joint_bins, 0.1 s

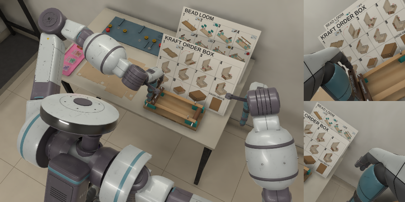R joints 120 90 -41 120 -87 94 -150, 546 -478 1127, 0 0 -100, 100 0 0, 119, tips 21 -14 152, 30 130 154, 6 130 155. L joints 149 28 -93 133 72 -92 105, 566 -56 958, 3 0 -100, -100 0 -3, 75, tips 21 7 154, 21 -120 155, 8 -56 79. Torso joints 252. Base. Camera -93 -442 2068, 45 28 -85, 47 -88 -5

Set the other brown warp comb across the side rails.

128 128 128 128 128 128 128 255 128 128 128 128 128 128 128 128 128 128 115 128 120 129 127 132 127 128 128 128 128 128 128 128 128 128 128 128 128 128
